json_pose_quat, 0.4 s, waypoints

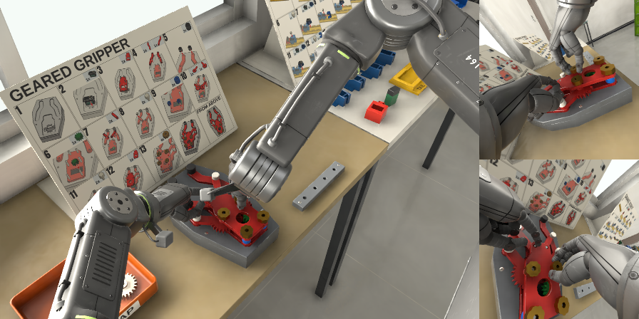R 489 -92 75, -1 0 -100, 71 -70 -1, 14, tips 14 26 104, 21 52 105, 5 53 105, -8 34 52, -18 33 47. L 539 -14 53, -21 -27 -94, -21 95 -23, 0, tips 28 -65 79, 24 -94 101, 5 -34 54, -8 -31 49, -19 -31 46. Base. Camera 199 316 701, 40 -56 -72, -80 -59 1
{"right": {"position": [0.489, -0.092, 0.075], "rotation": [0.004, -0.923, -0.386, 0.005], "gripper": 0.014, "thumb": [0.014, 0.026, 0.104], "index": [0.021, 0.052, 0.105], "middle": [0.005, 0.053, 0.105], "ring": [-0.008, 0.034, 0.052], "little": [-0.018, 0.033, 0.047]}, "left": {"position": [0.539, -0.014, 0.053], "rotation": [0.120, 0.092, -0.980, 0.127], "gripper": 0.000, "thumb": [0.028, -0.065, 0.079], "index": [0.024, -0.094, 0.101], "middle": [0.005, -0.034, 0.054], "ring": [-0.008, -0.031, 0.049], "little": [-0.019, -0.031, 0.046]}, "base": [0.000, 0.000, 0.000]}

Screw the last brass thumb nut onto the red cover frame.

{"right": {"position": [0.489, -0.092, 0.077], "rotation": [-0.003, -0.959, -0.283, -0.001], "gripper": 0.000, "thumb": [0.014, 0.036, 0.102], "index": [0.020, 0.048, 0.104], "middle": [0.005, 0.048, 0.103], "ring": [-0.008, 0.034, 0.050], "little": [-0.017, 0.034, 0.045]}, "left": {"position": [0.539, -0.016, 0.050], "rotation": [0.119, 0.092, -0.981, 0.119], "thumb": [0.028, -0.066, 0.080], "index": [0.024, -0.092, 0.102], "ring": [-0.008, -0.031, 0.050], "little": [-0.018, -0.031, 0.046]}}
